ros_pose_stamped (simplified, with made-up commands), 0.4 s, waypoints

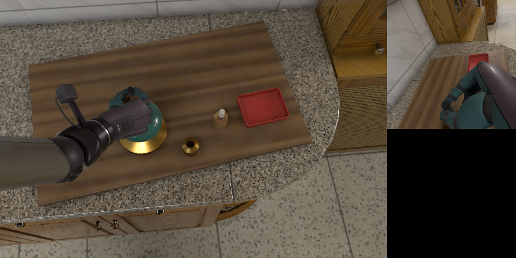R 575 -255 249, 80 -8 -59, -10 -99 0, 3, tips 14 31 124, 17 54 126, 6 44 65, -10 40 58, -21 40 52. Camera 201 -293 893, 37 -10 -92, -22 -98 2
pose: {position: {x: 0.5748, y: -0.2548, z: 0.2486}, orientation: {x: 0.890, y: -0.045, z: 0.452, w: 0.024}}
gripper: {position: 0.0027}
thumb: {thumb_x: 0.0145, thumb_y: 0.0311, thumb_z: 0.1241}
index: {index_x: 0.0167, index_y: 0.0536, index_z: 0.1259}
middle: {middle_x: 0.0061, middle_y: 0.0439, middle_z: 0.0648}
ring: {ring_x: -0.0100, ring_y: 0.0403, ring_z: 0.0578}
little: {little_x: -0.0213, little_y: 0.0400, little_z: 0.0523}

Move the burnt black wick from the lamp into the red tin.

pose: {position: {x: 0.5717, y: -0.3478, z: 0.2637}, orientation: {x: 0.907, y: -0.083, z: 0.412, w: 0.031}}
gripper: {position: 0.0000}
thumb: {thumb_x: 0.0184, thumb_y: 0.0542, thumb_z: 0.1160}
index: {index_x: 0.0207, index_y: 0.0302, index_z: 0.1150}
middle: {middle_x: 0.0062, middle_y: 0.0450, middle_z: 0.0630}
ring: {ring_x: -0.0106, ring_y: 0.0419, ring_z: 0.0564}
little: {little_x: -0.0208, little_y: 0.0401, little_z: 0.0523}
